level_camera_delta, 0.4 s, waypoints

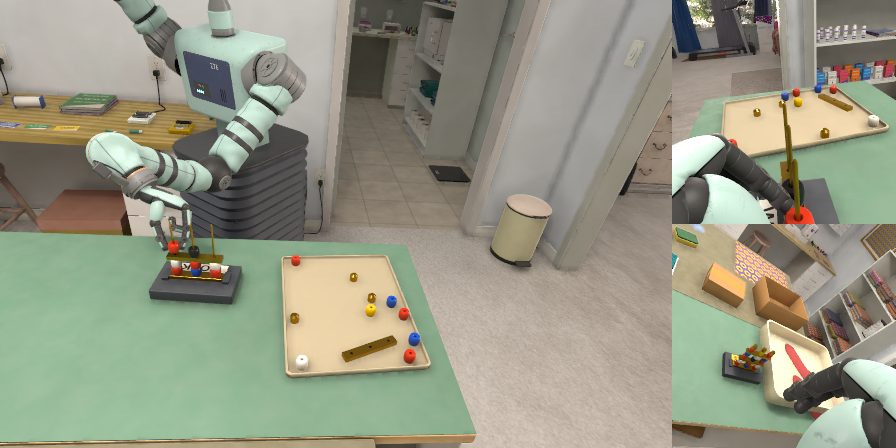R -503 62 918, 0 100 0, -56 0 -83, 81, tips 13 -10 103, 18 89 104, 3 90 105. L -257 438 590, 18 77 -62, -96 0 -27, 8, tips 12 -25 104, 13 -52 106, 6 -38 54. Base. Camera 536, 5 53 85, 100 -9 0

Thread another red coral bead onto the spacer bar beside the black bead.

R500500500 L499508500500500500502t500502500i500498500m500500500 B500500500
